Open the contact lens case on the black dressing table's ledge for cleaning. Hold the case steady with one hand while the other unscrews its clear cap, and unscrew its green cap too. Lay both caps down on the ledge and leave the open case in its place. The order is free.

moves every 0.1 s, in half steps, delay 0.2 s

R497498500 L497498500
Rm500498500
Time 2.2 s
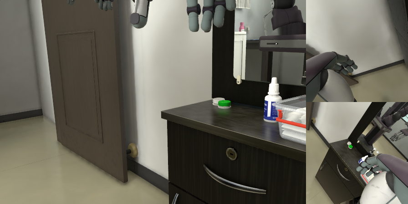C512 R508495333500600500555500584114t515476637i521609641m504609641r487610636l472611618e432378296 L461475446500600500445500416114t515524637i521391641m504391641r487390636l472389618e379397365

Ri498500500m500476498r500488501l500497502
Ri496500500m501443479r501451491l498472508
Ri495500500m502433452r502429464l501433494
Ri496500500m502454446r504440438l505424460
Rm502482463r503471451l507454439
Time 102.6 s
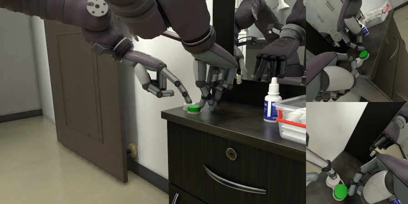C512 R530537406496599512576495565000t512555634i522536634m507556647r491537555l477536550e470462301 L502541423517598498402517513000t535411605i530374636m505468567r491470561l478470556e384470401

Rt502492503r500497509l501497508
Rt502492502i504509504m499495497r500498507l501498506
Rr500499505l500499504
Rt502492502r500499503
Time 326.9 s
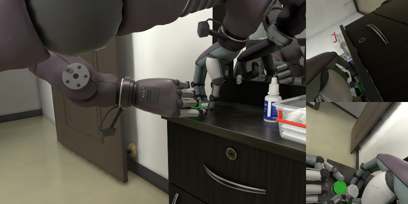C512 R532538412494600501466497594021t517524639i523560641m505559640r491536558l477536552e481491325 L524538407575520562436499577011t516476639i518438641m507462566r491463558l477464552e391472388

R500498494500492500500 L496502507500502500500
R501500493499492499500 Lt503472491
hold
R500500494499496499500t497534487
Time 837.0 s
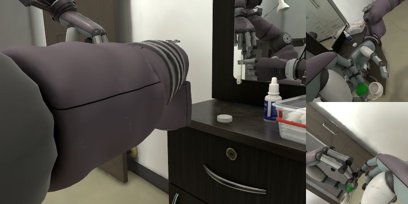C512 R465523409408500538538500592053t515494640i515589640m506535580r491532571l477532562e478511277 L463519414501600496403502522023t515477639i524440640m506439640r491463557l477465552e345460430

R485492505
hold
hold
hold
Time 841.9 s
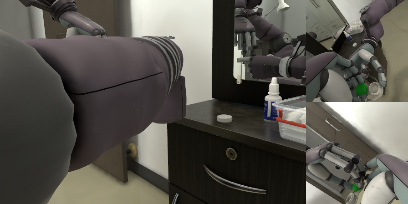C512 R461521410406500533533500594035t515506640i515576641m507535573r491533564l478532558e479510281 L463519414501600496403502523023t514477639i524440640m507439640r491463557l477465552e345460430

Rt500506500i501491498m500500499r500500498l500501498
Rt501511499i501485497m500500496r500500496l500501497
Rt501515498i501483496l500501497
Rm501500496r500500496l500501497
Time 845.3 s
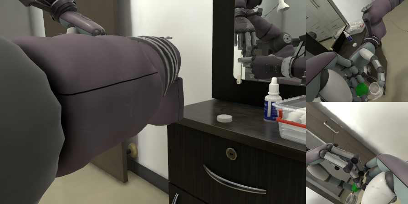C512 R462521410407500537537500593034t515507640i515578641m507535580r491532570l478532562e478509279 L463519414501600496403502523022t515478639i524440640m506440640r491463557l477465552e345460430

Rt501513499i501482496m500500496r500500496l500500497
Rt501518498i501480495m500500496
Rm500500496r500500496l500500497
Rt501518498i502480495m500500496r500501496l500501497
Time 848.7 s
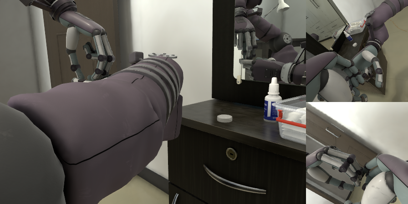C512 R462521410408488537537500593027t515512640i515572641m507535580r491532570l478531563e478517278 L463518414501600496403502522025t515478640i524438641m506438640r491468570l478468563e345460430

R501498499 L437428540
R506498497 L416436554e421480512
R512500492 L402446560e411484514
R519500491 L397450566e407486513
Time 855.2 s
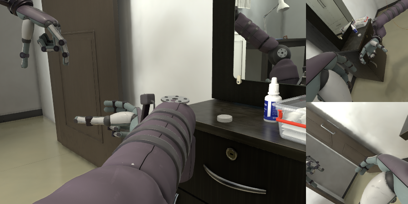C512 R467542408407496535536498593093t515491640i524599640m507599640r491532570l478531563e478533279 L430512436507600494402508517061t515509640i515401640m507465580r491468570l478468563e310469430

R494540497493490454500t500512500i500487500m500488500 L494512516480466471500i500510500
R493540499493490454500t500511500i500488500m500488500 L494512516480466471500t500495500i500503500m500500499l500500499
R493542499495490452500t500509500i500488500m500488500 L492514515479466470500t500499500i500503500m500499500l501500500
R491542498495488452500t500508500i500488500m500488500 L494514516479466470500t500495501i500505500m500500499l500500499
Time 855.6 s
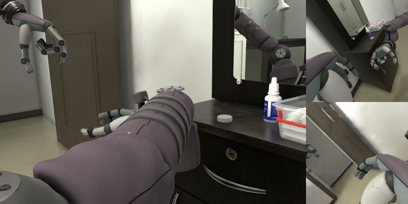C512 R466550407407520530529493595065t515505639i524584640m507585640r491532570l478531563e479527281 L430514438523596486403523497048t515502640i515413641m507465580r491468570l478468563e301467427

R490542499493488451500i500489500m500488500 L492516515479466470500t500501500i500502500m500500501l500500501
R490540499493490451500t500504500i500496500m500495500 L494514513480466471500
R490542499492490452500t500497500i500501500m499500500e499452513 L494514513480466471500
R489542498493490454500t500499500i500497500m500498499r500500499l500500499 L494514513480466471500
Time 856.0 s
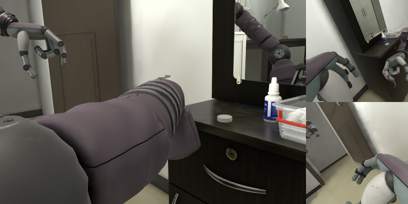C512 R465558407414545523521490597043t515513640i524571640m507571640r491532570l478531563e480519284 L430516441542589481410537476045t515500640i515415641m507465580r491468570l478468563e296463421

R490542499493490454500i500498500m500498500r500500499l499500500 L494516513480466471500l500500499
R489542498495490452500t500503500r500500501l500500501 L494516513480466471500
R489544498495490452500t501506500i500498500m500498500r500500499l500501500 L495514512482466470500
R487544499495490452500t501514498i499493498m500494498r500501497l500501497 L494514513482466470500
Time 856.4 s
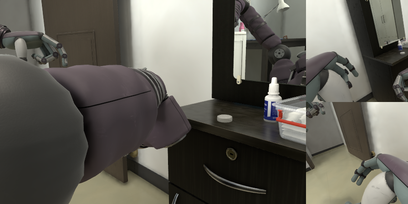C512 R464567406427566517513489599043t515512640i524569640m506570640r491532570l477531563e479511286 L431519443559579481423546455047t515502639i515415641m507465580r491468570l478468563e297456414

R487546499493490454500t500504500i500498500m500498500r500500499l500500499 L494514513482466470500
R486546498492490452500t500497500i500503501m500502501r500500502l500499501 L494514513480466471500
R486546498492488452500 L495516512480466471500
R486544498495488452500r500500501l500500501 L496516510480466471500
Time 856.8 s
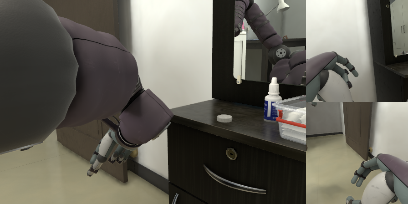C512 R463575406446583511504490599033t515519639i523567640m506567640r491532569l478532562e478500290 L431520445574565485442552437047t515502639i515415641m507465580r491468570l478468562e300453410

R486546498495488452500t500498500 L496518510480466471500
R484548497495490452500 L496518507480466471500
R484546497493490454500 L496516510479466473500
R487538496495492461500 L496514507483472477500
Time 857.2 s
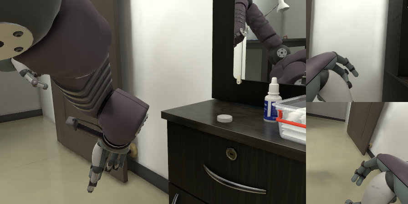C512 R463583405466594505497493600040t515515639i523570641m506569641r491532570l478532563e475490296 L431522447585553492461552424047t515502639i515415641m507465580r491468570l478468562e302454412

R491526498497494468500 L497510506486478482500
R491524498497494476500 L500508503489482485500
R491520498498494479500 L500506503491484486500
R493530496499490480500 L500508503489482485500
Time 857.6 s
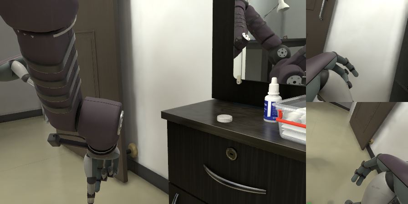C512 R461590405486599501491497600040t515515639i523570641m506570641r491532570l478532563e466474311 L431524449591541502480548415047t515502639i515415641m507465580r491468570l478468562e305457418

R489550498499482480500 L499510504486478479500
R480578498501472484500 L500514506483472477500
R470602500500462492500e530558571 L500516506480468474500
R465616500500456497500e558590550 L502516507480466471500
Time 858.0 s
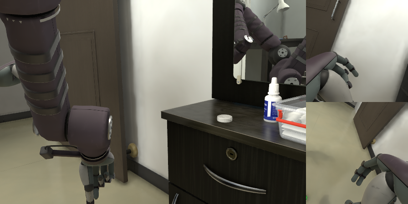C512 R460596405497600501484499599040t515515639i523570641m506570641r491532570l478532563e458466324 L431525450594533509493543410047t515502639i515415641m507465580r491468570l478468562e308460422

R462620500500454500500e574612529 L502516507480466471500
R460620499501454501500e581630506 L502516507480466471500
R462616500501454501500 L502516507482468473500
R462614500501456501500 L503514506482468473500
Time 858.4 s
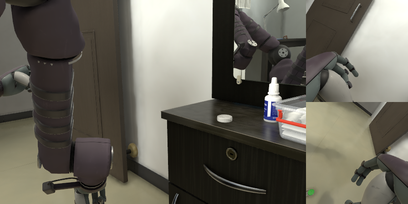C512 R454617405499600499458500591040t515515639i523570641m506570641r491532570l478532563e468482334 L432527452595519526519531407047t515502639i515415641m507465580r491468570l478468562e318470431

R466612502501456501500 L503514506482468473500
R466614502501456501500 L503514506482468473500
R466614502503454503500 L503514506482470473500
R462616503503452503500 L503514506482470475500
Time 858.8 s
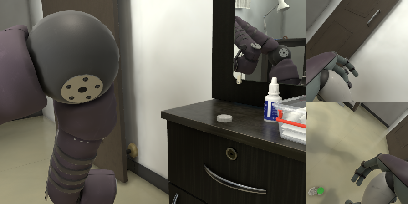C512 R449634405498600499439500579040t515515639i523570641m506570641r491532570l478532563e479504328 L432529454592509539537519409047t515502639i515415641m507465580r491468570l478468562e324476435

R460620502501452501500 L502510504485474478500
R459622503501452501500 L502508504488480484500
R459622501500452500500e468636533 L500504503492488488500
R460620502501452501500
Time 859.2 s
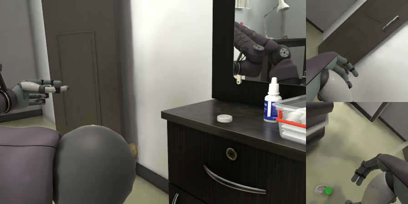C512 R443653405497600499421498561040t515515639i523570641m506570641r491532570l478532563e483535323 L432531455585502553552504415047t515502639i515415641m507465580r491468570l478468562e333484439

R462616500501454501500
R465606500501458501500
R470590500500464500500
R476570500500470500500
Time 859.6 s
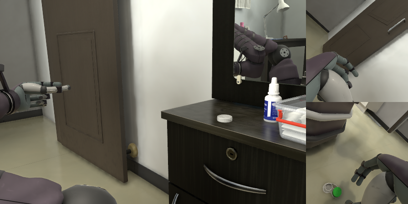C512 R437675406496600499406497535040t515515639i523570641m506570641r491532570l478532563e475560330 L432531456583500556556500417047t515502639i515415641m507465580r491468570l478468562e335487439

R484544499
R492522500
hold
hold
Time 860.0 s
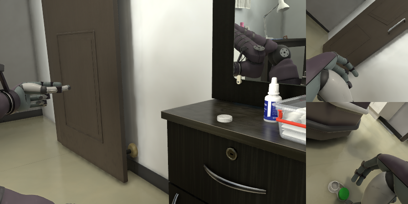C512 R433684405496600498403497523040t515515639i523570641m506570641r491532570l478532563e470567335 L432531456583500556556500417047t515502639i515415641m507465580r491468570l478468562e335487439

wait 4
R504498501
hold
hold
hold
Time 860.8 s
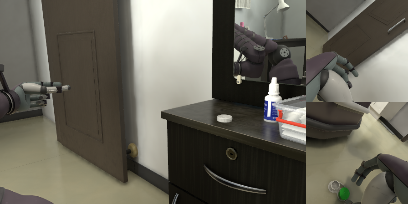C512 R434684406497600498403497523040t515515639i523570641m506570641r491532570l478532563e470568336 L432531456583500556556500417047t515502639i515415641m507465580r491468570l478468562e335487439

R500500500t500501500i500498500m500499500
R496508499t500504500i500498499m500498499
R493516496t500510499i500495499m500495499r500500497l500501498
R488522495t500504500i500497500m500498500r500500499l500500499
R490524493t500510499i500494499m500495499r500500497l500500498
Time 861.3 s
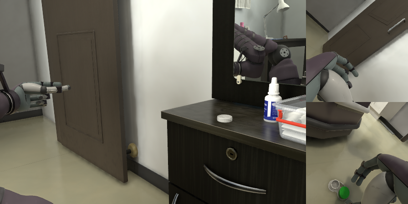C512 R434684406496600498403497523038t515516639i523568641m506569640r491532570l478532563e470568336 L432531456583500556556500417047t515502639i515415641m507465580r491468570l478468562e335487439

R493522496t500495501i500501501m500501501r500500502l500499501
R496522499
R499524499i500504501e485524502
R499526499m500501500e483526504
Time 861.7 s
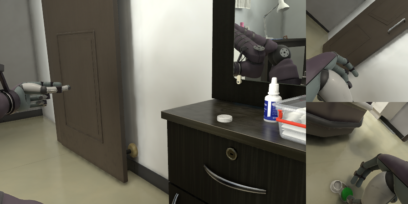C512 R432689405496600498403497523028t515522639i523564640m506565640r491532569l478531561e468571337 L432531456583500556556500417047t515502639i515415641m507465580r491468570l478468562e335487439

R499524499e485524502
R500520500
hold
hold
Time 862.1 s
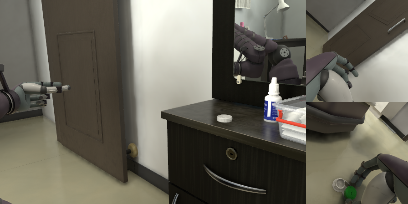C512 R432692405496600498403497523035t515517640i523567641m506567641r491532570l478531562e466574337 L432531456583500556556500417047t515502639i515415641m507465580r491468570l478468562e335487439

hold
hold
R499498499500496500500t500506500i500494500m500495500
R497498500500494500500
Ri500494500m500495500
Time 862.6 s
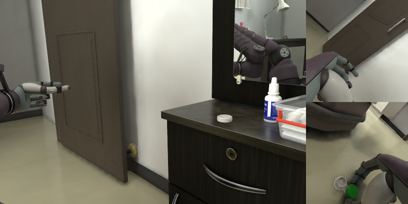C512 R432694405497600498403497523035t515517640i523567641m506567641r491532570l478531562e465575337 L432531456583500556556500417047t515502639i515415641m507465580r491468570l478468562e335487439

Rt500501500i500498500m500499500
R500498500t500507498i499496498m500498499r500500499l500501499
Rt501514497i499493497m500495498r500500496l500501497
Rt502517496i499491497m500493497
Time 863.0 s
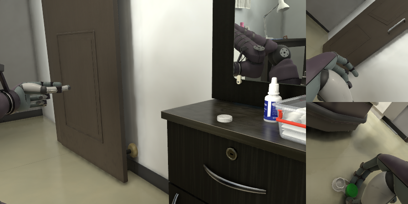C512 R432694405496600498402497520027t515521640i524563641m506562641r491532570l478531562e465575338 L432531456583500556556500417047t515502639i515415641m507465580r491468570l478468562e335487439

Ri499490496r500500496l500501497
Rt502513497i498489497r500501496l500501497
Rt502510498i498491497m499496499l500501497
Rr500501497l500501497
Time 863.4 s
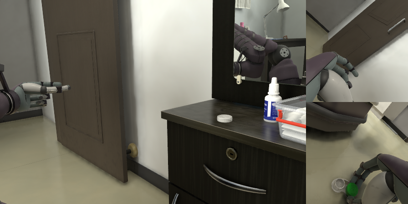C512 R432694405496600498402497520022t514524639i524563641m507559639r491532565l478533559e465575338 L432531456583500556556500417047t515502639i515415641m507465580r491468570l478468562e335487439

Rr500501497l500501497
Rt503511498r500501497l500501497
hold
Rr500501497l499501498
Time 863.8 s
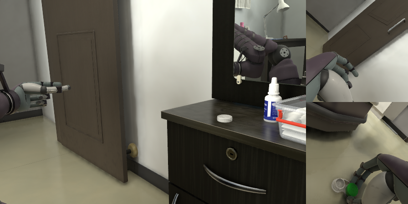C512 R432694405496600498402497520022t515523639i524562641m506559640r491534561l478534554e465575338 L432531456583500556556500417047t515502639i515415641m507465580r491468570l478468562e335487439

hold
hold
R500492500m500498499r500502499
R500484500
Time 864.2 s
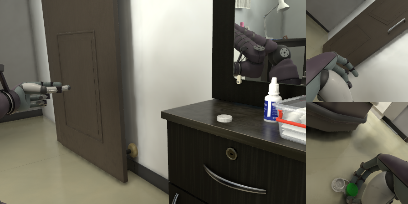C512 R432694405496600498402497520023t515523639i524562641m506559640r491535558l477535552e465575338 L432531456583500556556500417047t515502639i515415641m507465580r491468570l478468562e335487439

R500474500
R500468500
R500470500
R500474500
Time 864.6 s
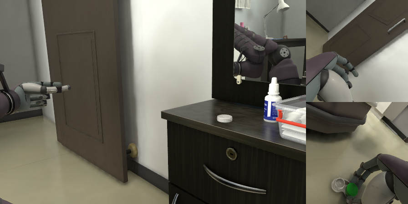C512 R432692405496600498402497520023t515523639i524563641m506559640r491537557l477535552e466574337 L432531456583500556556500417047t515502639i515415641m507465580r491468570l478468562e335487439

R499484499
hold
hold
hold
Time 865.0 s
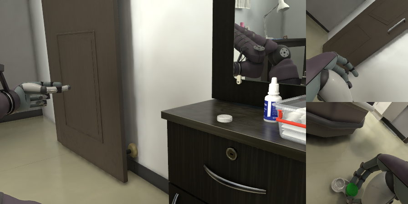C512 R432688405497600498402497520023t515523639i524563641m506559640r491537557l477535552e468571337 L432531456583500556556500417047t515502639i515415641m507465580r491468570l478468562e335487439

R504472498500508500500
R510444498500514500500e530462473
R517410496500524500500e548432459
R518388495500530500500e553414454
R522374493500534500500e554396449
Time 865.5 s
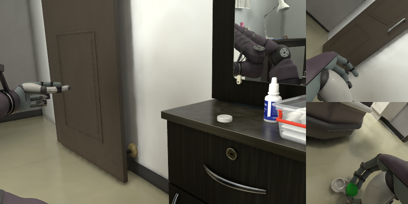C512 R432685405496600498403497523023t515523639i524563641m506559640r491537557l477535552e470568335 L432531456583500556556500417047t515502639i515415641m507465580r491468570l478468562e335487439

R524368492500536500500e549390450
R525366490500536500500t502513497i498490497m501497499e542382451
R526366489499538501500t502515496i498489496m500496498e534376450
R529366489499538501500t502516496i498488496m500495498e526376451
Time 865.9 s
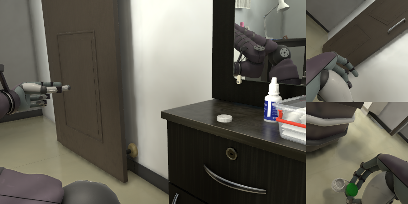C512 R436666404497600499408497540023t515523639i524563641m506559640r491537557l477535552e479553328 L432531456583500556556500417047t515502639i515415641m507465580r491468570l478468562e335487439

R532366489500538500500
R533368490500536500500
R535368488500536500500
R535370488499538501500
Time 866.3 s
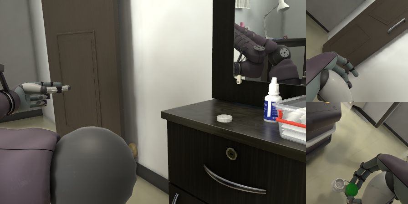C512 R441645402496600499419497558022t515524639i523562641m506559639r491537557l477535552e484532320 L432531456583500556556500417047t515502639i515415641m507465580r491468570l478468562e335487439

R538370488500538500500e481370456
R538370488500540500500e472374453
R539370487500540500500e464376451
R540370488500540500500e454378456
